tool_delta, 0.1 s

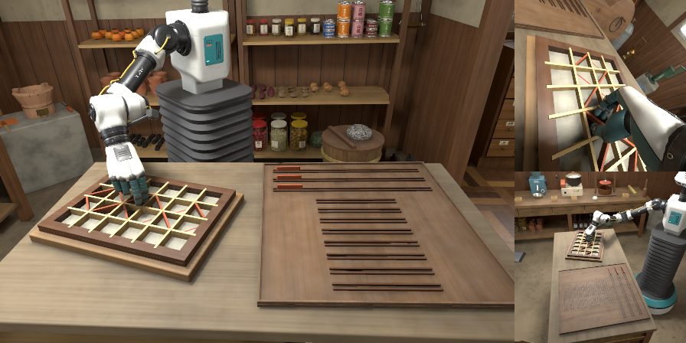R -306 486 738, -1 100 4, 49 4 -87, 15, tips 16 31 125, 21 60 125, 5 61 124, -9 38 59, -21 38 55. Base. Camera 531, -1 50 87, 100 3 0

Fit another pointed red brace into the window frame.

R500500501500500500499t500500500i500500500m500497501r500500500l501500500
